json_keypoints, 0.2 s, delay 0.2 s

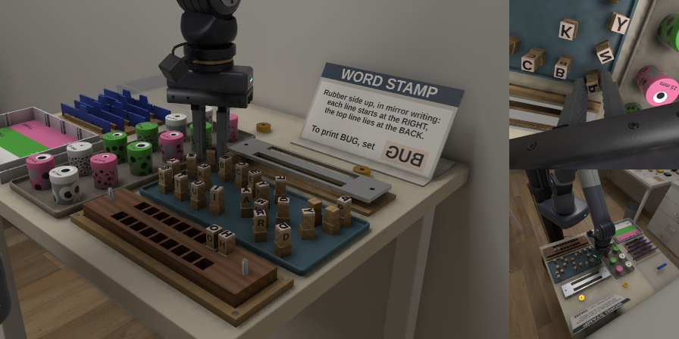R 491 -161 36, -1 0 -100, -15 99 1, 19. Base. Camera -165 -457 333, 86 30 -41, 34 -94 1
{"arm": {"points": [491.9, -161.1, 156.0, 493.6, -179.9, 35.9, 487.7, -141.1, 36.2]}, "base": [0.0, 0.0, 0.000]}

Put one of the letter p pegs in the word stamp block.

{"arm": {"points": [491.5, -161.5, 154.3, 493.4, -180.3, 34.2, 487.5, -141.6, 34.5]}, "base": [-0.1, -0.1, 0.000]}
